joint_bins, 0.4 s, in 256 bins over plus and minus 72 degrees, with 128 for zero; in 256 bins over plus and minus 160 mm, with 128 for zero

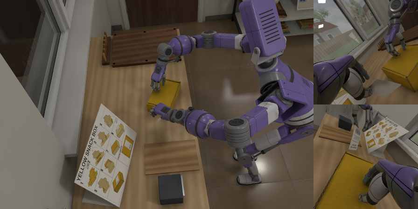R joints 96 37 -55 76 83 -71 -26, 617 -145 94, -6 0 -100, 56 83 -3, 32, tips 15 26 124, 21 68 125, 2 76 128, -12 69 121. L joints 149 44 -135 102 43 -6 65, 621 109 162, 29 -24 -93, -71 59 -38, 22, tips 15 -28 124, 21 -65 125, 4 -65 125, -13 -65 121. Torso joints 342. Base. Camera 536 999 1429, 6 -60 -80, -100 -1 -7

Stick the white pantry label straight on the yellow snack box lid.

124 134 128 144 125 129 140 83 128 128 128 128 128 128 129 123 127 128 128 128 128 128 128 128 128 128 128 58 129 127 129 128 128 128 128 128 128 128 128 128 128 128 128 128
